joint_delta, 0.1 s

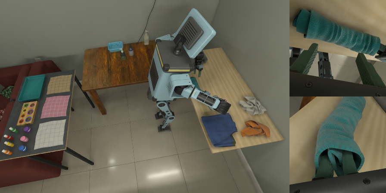R joints 95 40 -139 105 31 17 151, 346 -86 844, 0 84 -55, 57 45 69, 15. L joints 114 37 -124 126 -97 41 100, 336 84 955, 1 -37 -93, 20 -91 37, 73. Torso joints 503. Base. Camera -337 -923 2207, 5 55 -83, 99 -15 -4

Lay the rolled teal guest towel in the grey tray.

R502498497500501500503493 L513428494478509522301506 B500500500
